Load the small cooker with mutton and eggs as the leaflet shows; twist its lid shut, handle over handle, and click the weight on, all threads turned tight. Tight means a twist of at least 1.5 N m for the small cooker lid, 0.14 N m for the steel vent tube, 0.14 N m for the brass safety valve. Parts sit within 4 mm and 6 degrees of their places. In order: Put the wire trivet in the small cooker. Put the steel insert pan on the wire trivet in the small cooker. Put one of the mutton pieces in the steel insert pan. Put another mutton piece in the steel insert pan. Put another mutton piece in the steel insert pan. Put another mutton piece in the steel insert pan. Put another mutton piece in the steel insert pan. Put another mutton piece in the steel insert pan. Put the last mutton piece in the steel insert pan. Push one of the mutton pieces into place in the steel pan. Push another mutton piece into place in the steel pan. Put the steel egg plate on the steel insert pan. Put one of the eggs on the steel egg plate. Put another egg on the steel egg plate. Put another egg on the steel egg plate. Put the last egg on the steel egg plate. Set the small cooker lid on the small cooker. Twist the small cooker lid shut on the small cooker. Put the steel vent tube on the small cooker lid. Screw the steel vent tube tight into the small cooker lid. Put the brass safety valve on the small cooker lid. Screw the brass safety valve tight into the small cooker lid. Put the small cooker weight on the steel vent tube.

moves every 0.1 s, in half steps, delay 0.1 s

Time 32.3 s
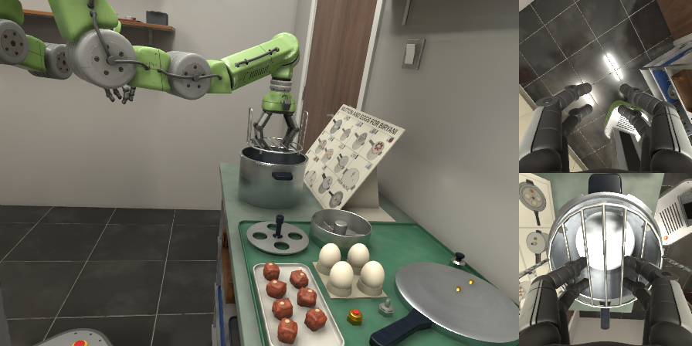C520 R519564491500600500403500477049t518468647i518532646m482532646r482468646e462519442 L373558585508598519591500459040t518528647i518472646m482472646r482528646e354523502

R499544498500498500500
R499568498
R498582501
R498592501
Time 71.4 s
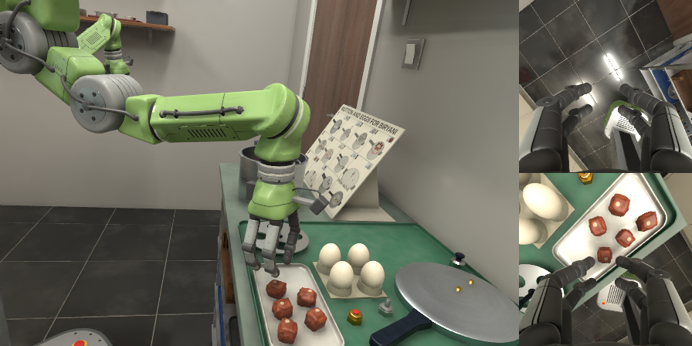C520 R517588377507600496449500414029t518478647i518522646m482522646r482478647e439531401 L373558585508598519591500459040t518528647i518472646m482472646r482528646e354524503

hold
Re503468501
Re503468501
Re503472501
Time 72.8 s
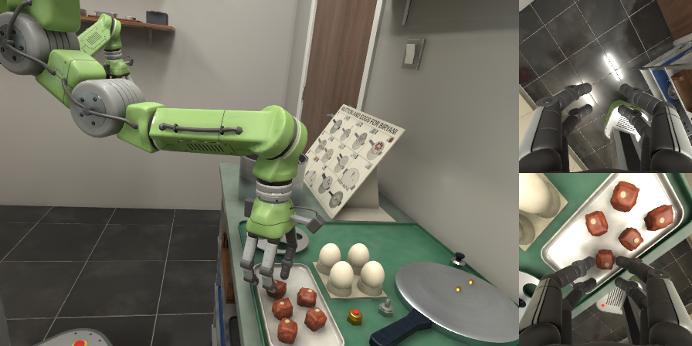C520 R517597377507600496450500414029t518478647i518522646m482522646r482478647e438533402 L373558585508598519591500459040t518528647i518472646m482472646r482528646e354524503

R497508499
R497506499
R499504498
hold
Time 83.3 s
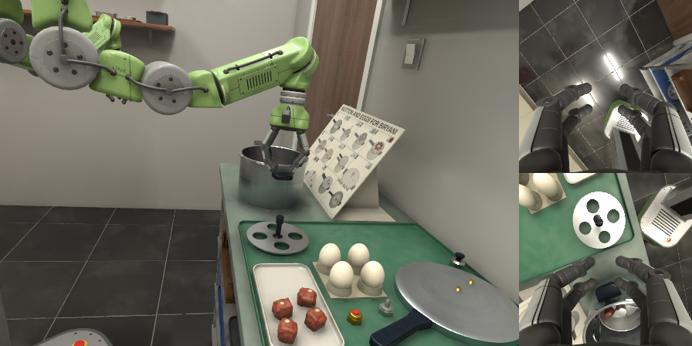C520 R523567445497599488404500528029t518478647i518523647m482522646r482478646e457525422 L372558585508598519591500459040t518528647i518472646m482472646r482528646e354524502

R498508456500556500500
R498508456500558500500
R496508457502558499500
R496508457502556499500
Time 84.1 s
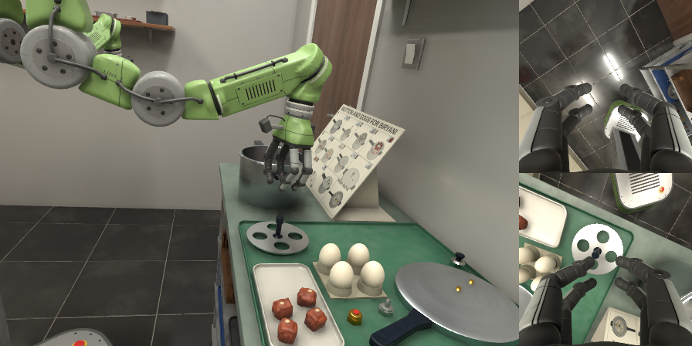C520 R523571428490599495454500589029t518478647i518523647m482522646r482478646e456529414 L373558585508598519591500459040t518528647i518472646m482472646r482528646e354524502

R496508457500558500500
R496508457500556500500
R496508457500556500500
R496510457499556498500
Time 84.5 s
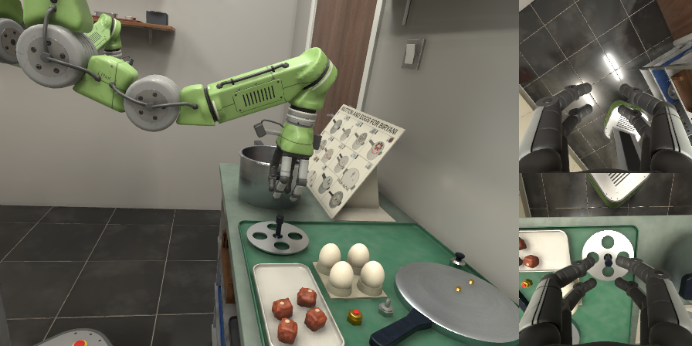C520 R522573420489599500493499600029t518478647i518523647m482522646r482478646e455531411 L373558585508598519591500459040t518528647i518472646m482472646r482528646e354524502

R496510457499558498500
R496510457500558500500
R496510457500556500500
R497508459499556498500
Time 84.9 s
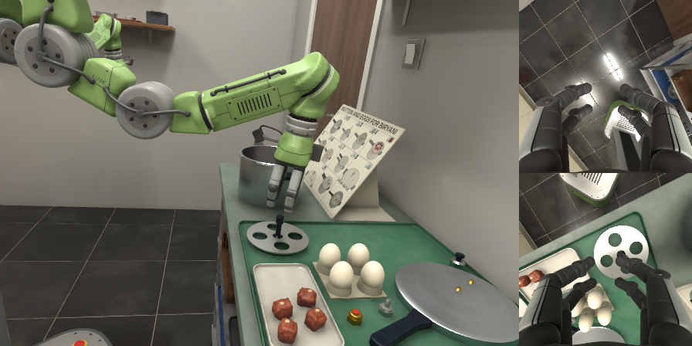C520 R522575411490599504533500594029t518478647i518523647m482522646r482478646e454534407 L373558585508598519591500459040t518528647i518472646m482472646r482528646e354524503

R496508457499556498500
R496508457500558500500
R496510457500558500500
R497510459498556501500
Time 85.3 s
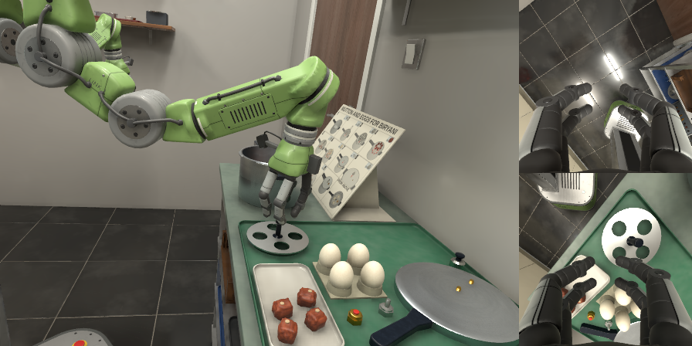C520 R521577403493599507568500573029t518478647i518523647m482522646r482478646e452537404 L373558585508598519591500459040t518528647i518472646m482472646r482528646e354524503

R495510460498556501500
R494508458499556498500
R496508457499558498500
R496508457500558500500
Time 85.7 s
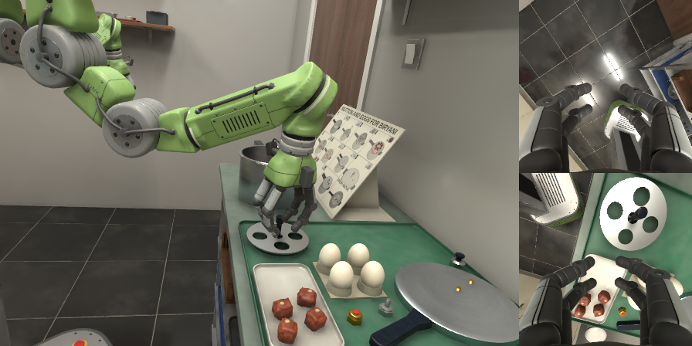C520 R521579394496600509591500540029t518478647i518523647m482522646r482478646e451542401 L373558585508598519591500459040t518528647i518472646m482472646r482528646e354524503

R494510458498556501500
R494510458497556499500
R495510460497556499500
R497508459500558500500
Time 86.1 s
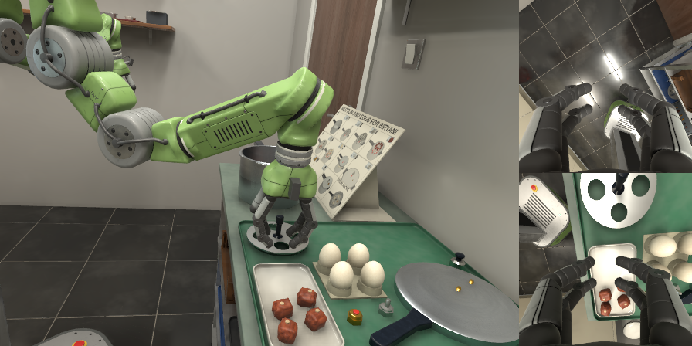C520 R520582386500600509600500501029t518478647i518523647m482522646r482478646e450545399 L373558585508598519591500459040t518528647i518472646m482472646r482528646e354524503

R497508459500558500500
R494508458500558500500
R494510458498556501500
R495510460498556501500
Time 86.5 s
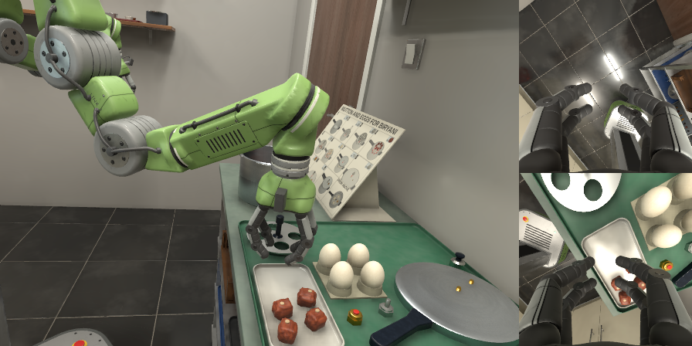C520 R519584378503600508592501461029t518478647i518523647m482522646r482478646e450548396 L373558585508598519591500459040t518528647i518472646m482472646r482528646e354524503

R497508459497556499500
R495508460499558498500
R495508460500558500500
R495508460500556500500
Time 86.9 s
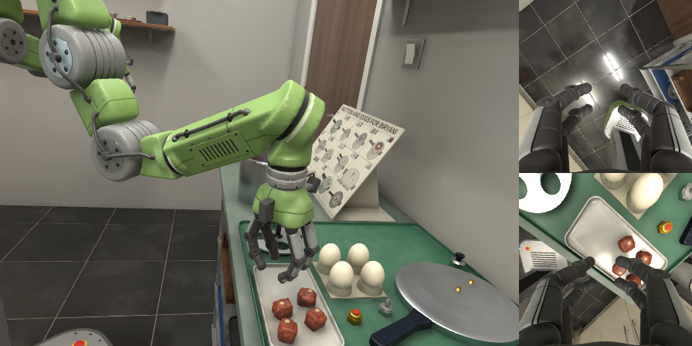C520 R519586369506600506569500428029t518478647i518523647m482522646r482478646e449550394 L373558585508598519591500459040t518528647i518472646m482472646r482528646e354524503

R496508462498552501500
R496508466500548500500
R496506475500538500500
R497502481500526500500
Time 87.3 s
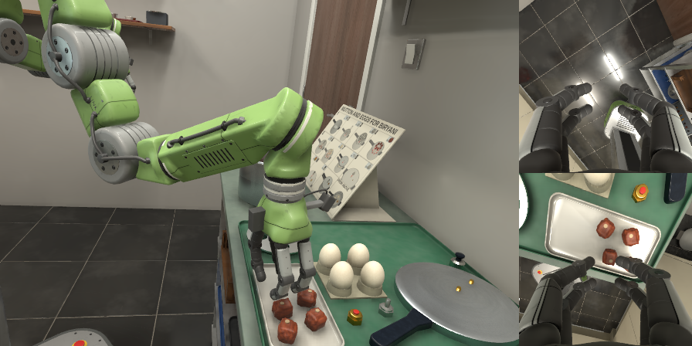C520 R519588363507600504542501409029t518478647i518523647m482522646r482478646e449550393 L373558585508598519591500459040t518528647i518472646m482472646r482528646e354524503

R497500490498514501500
hold
hold
hold
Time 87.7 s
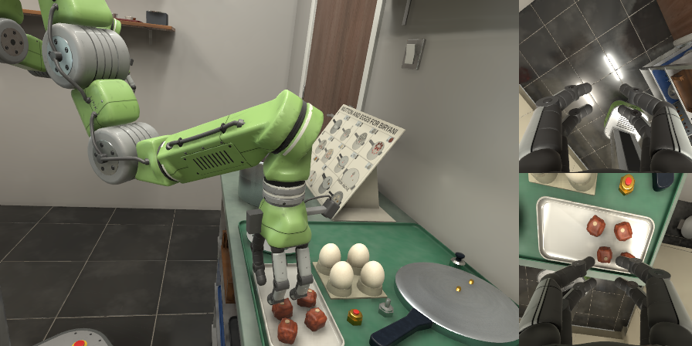C520 R519588361507600503536500407029t518478647i518523647m482522646r482478646e449550392 L373558585508598519591500459040t518528647i518472646m482472646r482528646e354524503

hold
Re492486502
Re493486504
R496498502
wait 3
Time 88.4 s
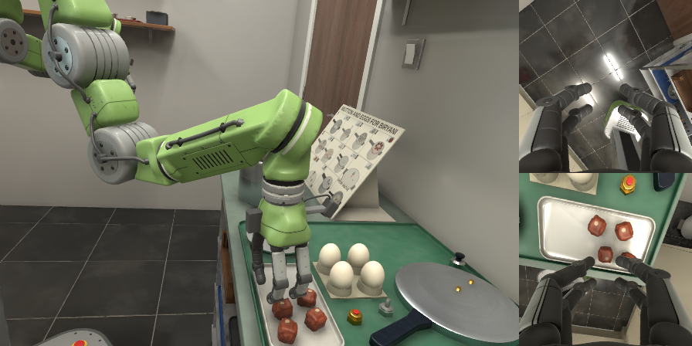C520 R518588362507600503536500407029t518478647i518523647m482522646r482478646e449550393 L373558585508598519591500459040t518528647i518472646m482472646r482528646e354524503

R499516498
R499532498501500497500
R497538499
R497534499
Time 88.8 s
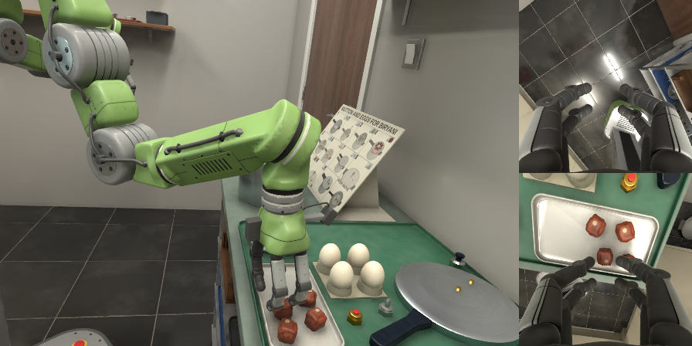C520 R519593362508600503536500407029t518478647i518523647m482522646r482478646e447551393 L373558585508598519591500459040t518528647i518472646m482472646r482528646e354524503

R497524499
R497516499
R497508499
R497506499
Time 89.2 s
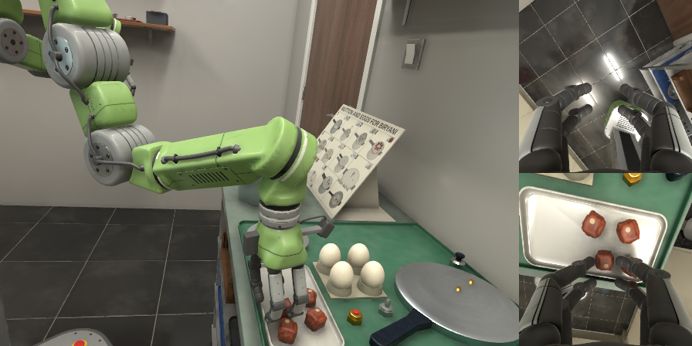C520 R518597361508600503536500407029t518478647i518523647m482522646r482478646e447551393 L373558585508598519591500459040t518528647i518472646m482472646r482528646e354524503

R498504501500498500500
R496502500
hold
R497500499
